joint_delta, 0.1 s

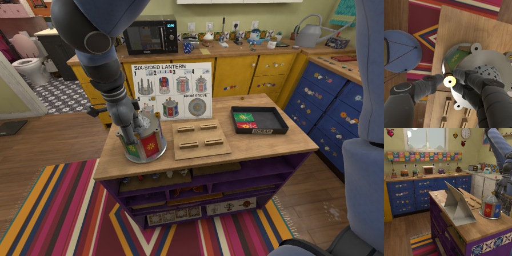R joints 142 3 -120 124 -44 25 -157, 541 119 167, 11 -1 -99, 99 10 11, 18, tips 0 -21 177, 15 19 178, -15 20 179. Torso joints 573. Camera 137 -17 554, 72 -13 -68, -18 -98 0

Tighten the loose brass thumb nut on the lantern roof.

R488508512502484491684482t500507497i500495498m500493497
